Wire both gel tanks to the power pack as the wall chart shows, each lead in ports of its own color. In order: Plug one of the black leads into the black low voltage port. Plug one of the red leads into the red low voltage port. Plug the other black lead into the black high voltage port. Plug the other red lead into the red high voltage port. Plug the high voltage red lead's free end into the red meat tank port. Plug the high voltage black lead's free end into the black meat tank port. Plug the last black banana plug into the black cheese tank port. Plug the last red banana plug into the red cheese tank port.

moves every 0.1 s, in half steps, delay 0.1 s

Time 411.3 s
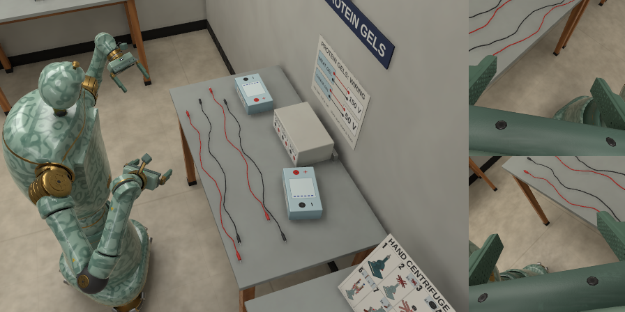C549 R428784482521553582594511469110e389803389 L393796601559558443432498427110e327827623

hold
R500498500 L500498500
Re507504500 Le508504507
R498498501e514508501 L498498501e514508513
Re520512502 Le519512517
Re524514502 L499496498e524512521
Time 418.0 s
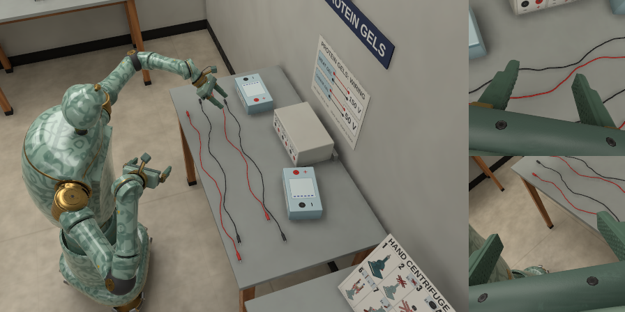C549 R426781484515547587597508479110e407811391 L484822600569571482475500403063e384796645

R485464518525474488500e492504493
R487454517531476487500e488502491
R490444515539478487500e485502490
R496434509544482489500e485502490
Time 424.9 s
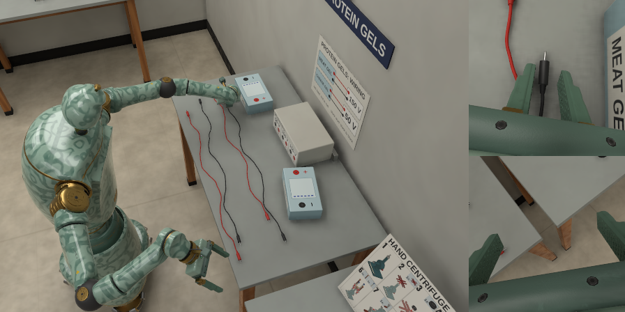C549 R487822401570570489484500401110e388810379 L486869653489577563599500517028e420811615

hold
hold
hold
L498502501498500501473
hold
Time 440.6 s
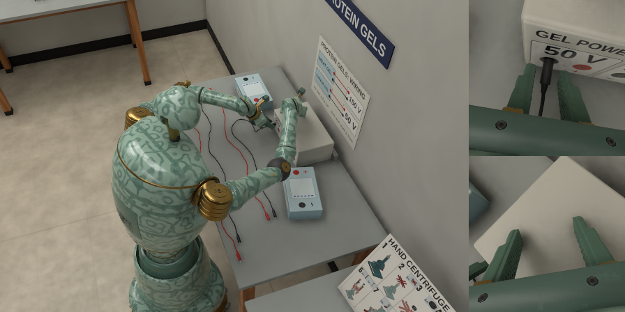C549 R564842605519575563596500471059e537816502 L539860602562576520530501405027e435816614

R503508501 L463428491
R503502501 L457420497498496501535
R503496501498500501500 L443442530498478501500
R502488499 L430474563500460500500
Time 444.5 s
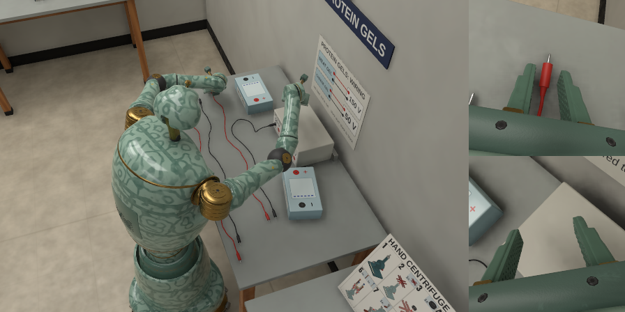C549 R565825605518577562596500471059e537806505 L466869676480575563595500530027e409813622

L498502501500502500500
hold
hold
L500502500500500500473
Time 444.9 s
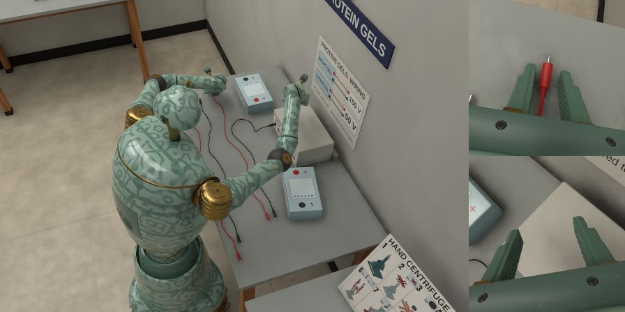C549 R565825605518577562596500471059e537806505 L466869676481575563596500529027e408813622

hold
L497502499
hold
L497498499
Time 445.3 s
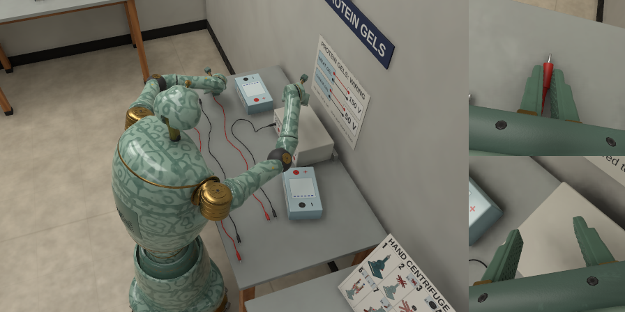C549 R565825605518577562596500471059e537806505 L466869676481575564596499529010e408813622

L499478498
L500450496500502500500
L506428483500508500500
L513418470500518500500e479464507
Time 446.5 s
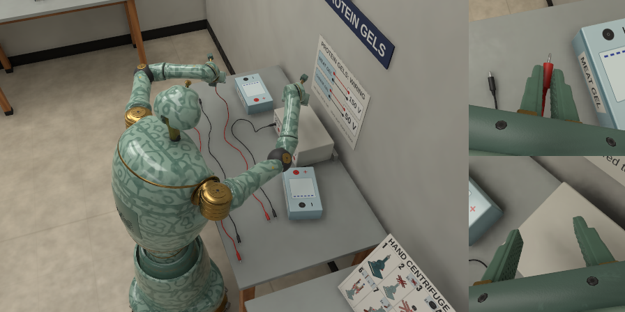C549 R565825606518577562596500471059e537806505 L477831649517575565597500475010e396798624

L512474472500514500500
L504492491500506500500
hold
L499498498
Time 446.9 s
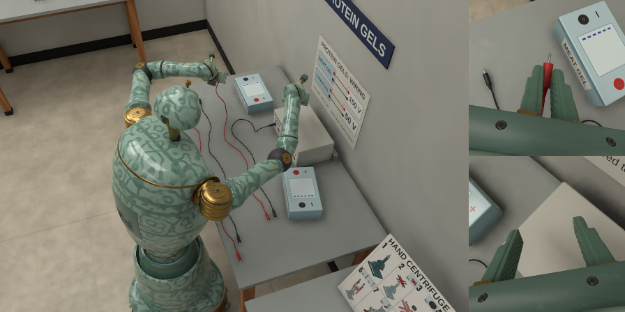C549 R565825606518577562596500471059e537806505 L479826645523575563594500466010e396797624

hold
R501500497 L504500495500502500500
R503506489 L523508475500510500500
R507514480 L548516452500520500500
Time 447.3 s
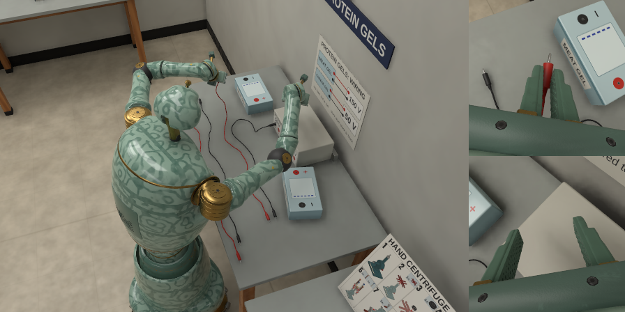C549 R565825605518577562596500471059e538806504 L480826644524575562593500464010e398797624

R510522473 L569524431500528500500
R509526472 L579528420500532500500
R507526475 L581528417500536500500e562514495
R506528478 L580530415500536500500
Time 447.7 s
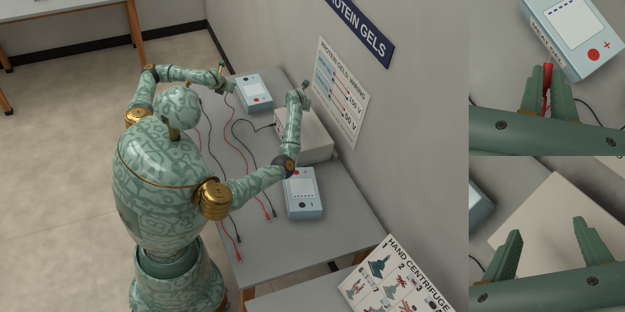C549 R567831599518577562596500471059e541812498 L498833626538575554582500442010e410801624

R505528481 L582530414499536498500
R504528484 L584530413499536498500
R504524486 L582532414500536500500
R501522490 L578532419500536500500
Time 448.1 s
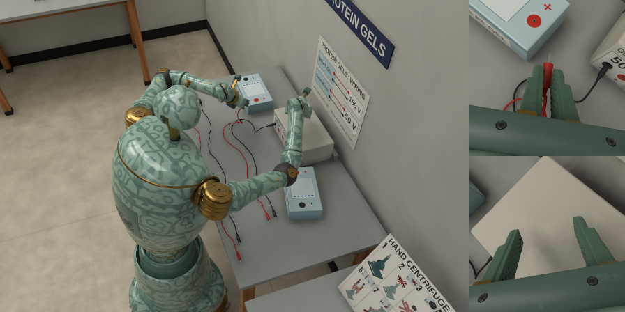C549 R568836596518577562596500471059e542817494 L514839610550575544566500425010e425806620

R500522493 L571540427499534498500
R500520493 L563550441499532498500
R501516495 L551556457500530500500
R500514496 L540554470502526499500
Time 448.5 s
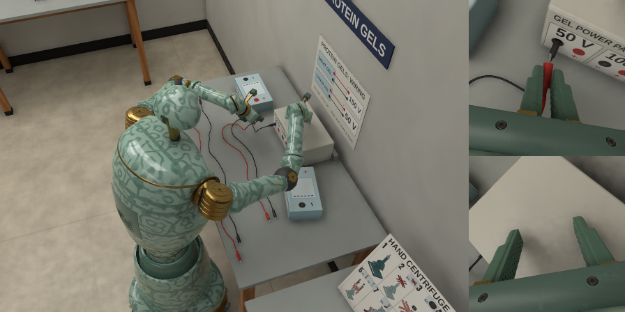C549 R569841594518577562596500471059e543819492 L529849595559575530545500411010e435813615

R500512496 L530548480501520497500
R500516496 L522542490499516498500
L511526496500510500500
hold
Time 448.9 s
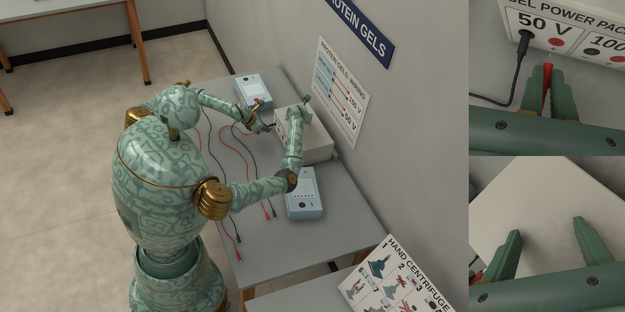C549 R569842594519575563596500471060e543820492 L535858591563575521532500405010e436818613

hold
hold
hold
hold
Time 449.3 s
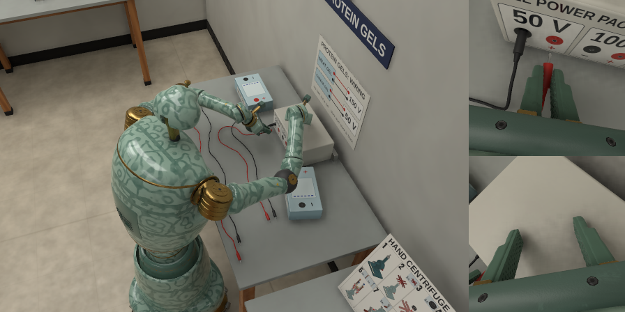C549 R569842594519575563596500471060e543820491 L535859591563574521531500405010e436818613

L501498502
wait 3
R500520496 L509504499500502500500
R500522496 L516510500
L517508502500502500500
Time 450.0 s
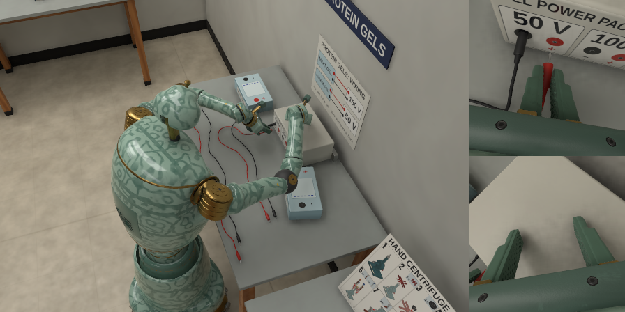C549 R569842594519575563596500471060e543821491 L537859591564574520531500405010e437819612

L515504503
hold
hold
hold
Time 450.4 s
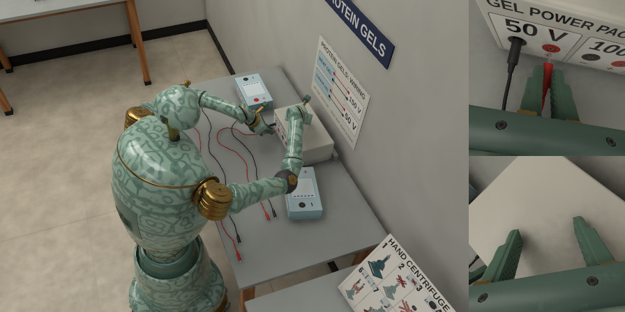C549 R569842594519575564596500471060e543821491 L539860592564574520530500405010e438819612

L504500502
L506500503
L511498503501500497500
L511498503
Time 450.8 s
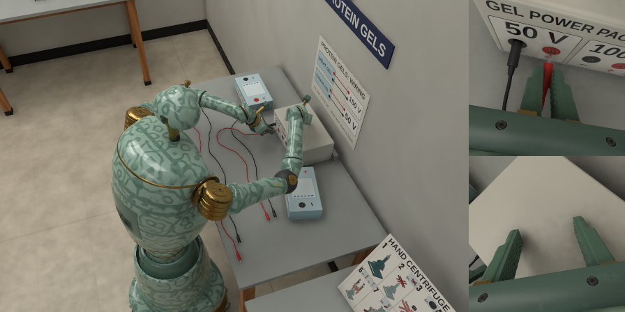C549 R569842594519575564596500471060e543821491 L541860592565574520530500405010e439819611

L511500503500500500500
L514500504
L516498504
L517498506
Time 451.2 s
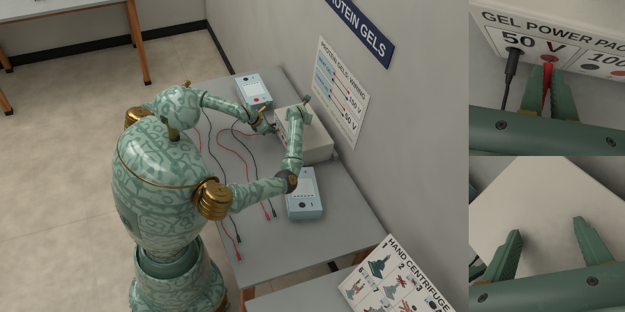C549 R569842594519575564596500471060e543821491 L543860593564574520530500405010e441819610

L517498506
L517498506
hold
hold
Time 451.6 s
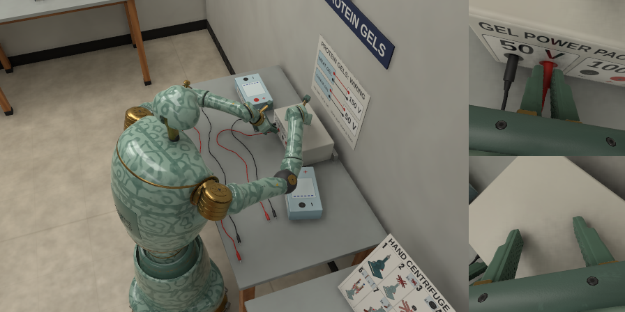C549 R569842594519575564596500471059e543821491 L544860593563575520530500404010e442818610

hold
L509500504
L504500502
L501500502
L500498500
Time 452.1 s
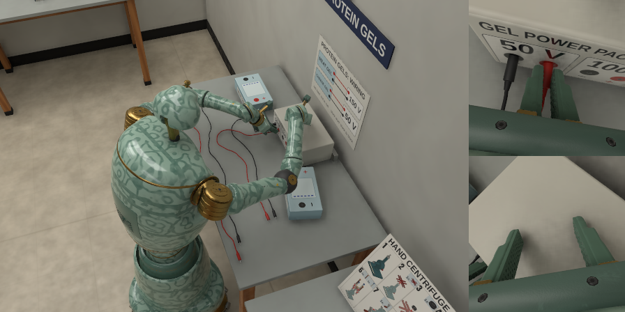C549 R569842594519575563596500471059e543821491 L544860593564574520530500404010e441818610

L500498500
hold
hold
L500498500500500500517
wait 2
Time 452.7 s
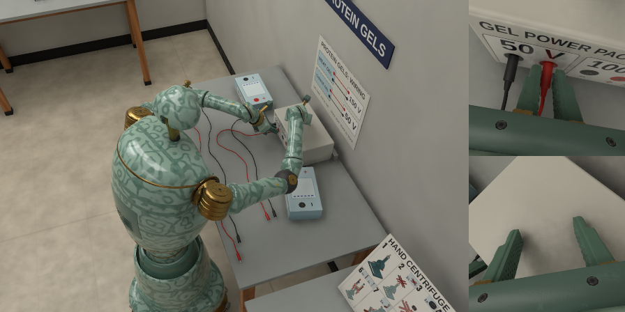C549 R569842594519575563596500471059e543821491 L544860593564574520530500405027e441818610

hold
R502516496 L494490497
R502502496 L480468493
R502482496 L473440493
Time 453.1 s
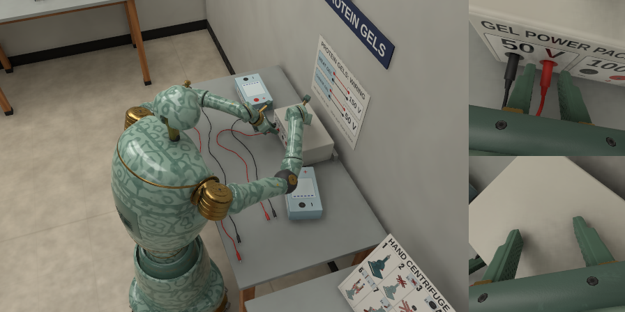C549 R569842594519575563596500471059e543820491 L542858593564574520530500405027e440817611

R501460497 L472416491
R496446498 L473402490
R497446499 L479400491499500498500
R500450500 L485404495
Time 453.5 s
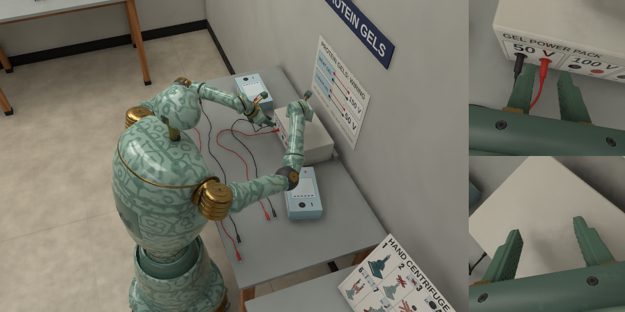C549 R569833594519576562596500471059e544815493 L536840591564574520530500405027e437807615

R500452500 L490414494
R497464499 L493438495
R499484498 L496472498
hold
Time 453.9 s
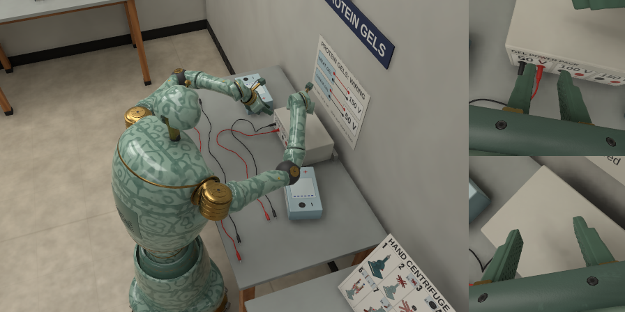C549 R569825594518577562596500471059e544810494 L534824590565573520530500405027e438799616

R500500500
L499500498
hold
hold
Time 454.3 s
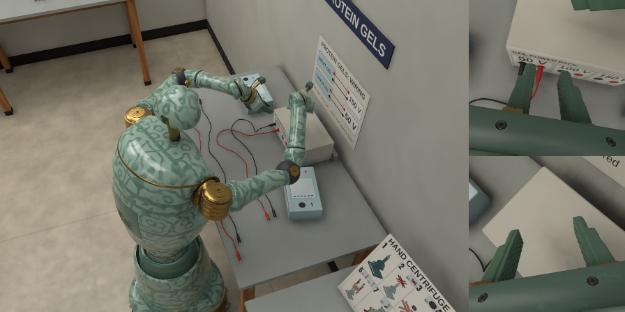C549 R569825594518577562596500471059e544810494 L534824590565574520530500405027e438799616

L497502499
hold
L499500498
L499498498
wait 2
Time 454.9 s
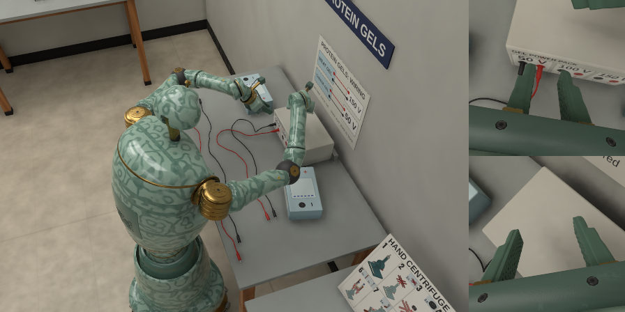C549 R569825594518577562596500471059e544810494 L534824590565574520530500405027e438799616

B499504496
B498511488
B496519478
B494526470
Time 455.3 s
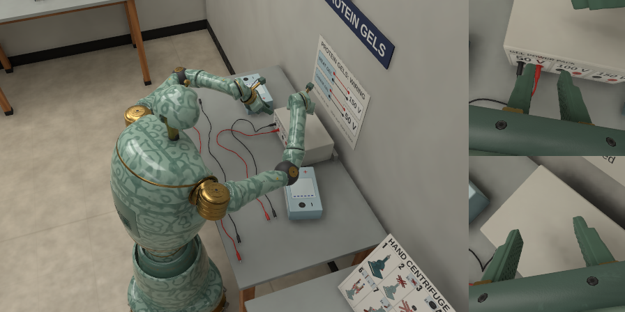C549 R569825591521577561595500468059e541810493 L534824589565574518526500404027e439799618

B493533463
B492539456
L498500501 B491545449
B491550444
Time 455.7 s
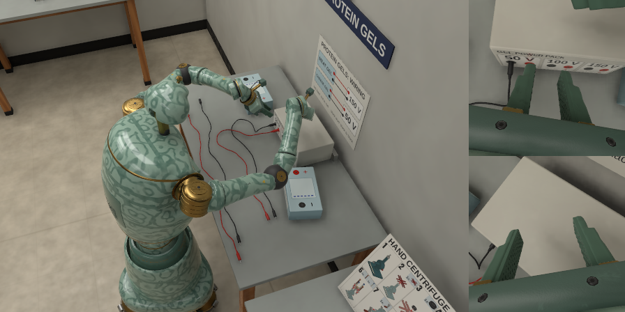C549 R569825582528577558590500456059e528810488 L534825584567574509514500401027e444799625

B491553440
B490555438
B490557436
B490558435
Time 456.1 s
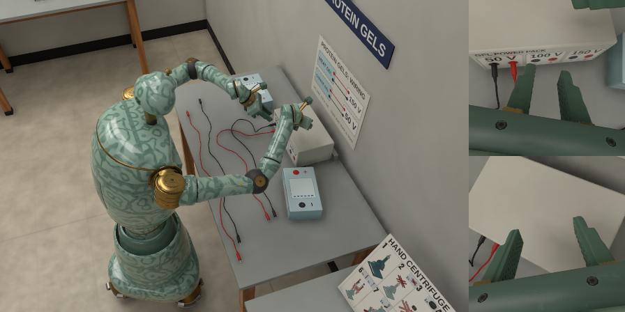C549 R568825568539576551580500440059e510810484 L534824577568574496495500400027e452799635

B490558435
B490555437
B490552440
B490550444
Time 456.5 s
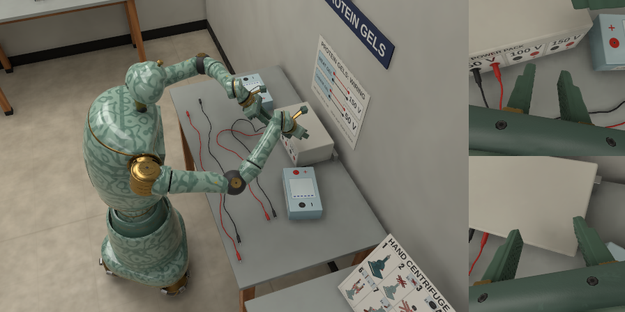C549 R563825555548577543566500425059e490810483 L532825570566574483475500403027e463799643

B491545450
B492540455
B494532463
B495525471
